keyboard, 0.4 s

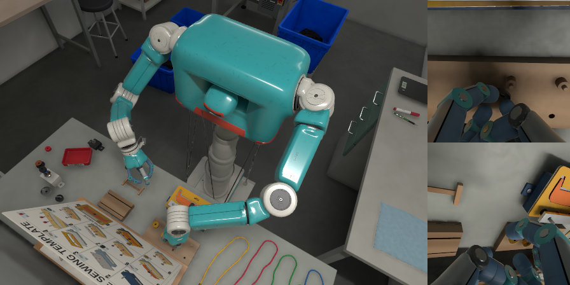R -191 892 416, 27 89 -38, 51 -46 -72, 0, tips 0 24 85, 18 0 123, 0 30 123, -18 0 123. L -63 965 221, -9 100 -1, 96 9 26, 0, tips 0 -23 85, 9 0 123, 0 -18 123, -10 0 123. Base. Camera 1855, 6 83 55, 100 -8 0

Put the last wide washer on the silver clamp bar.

L> a6 r30 w41 k4 q2 j8
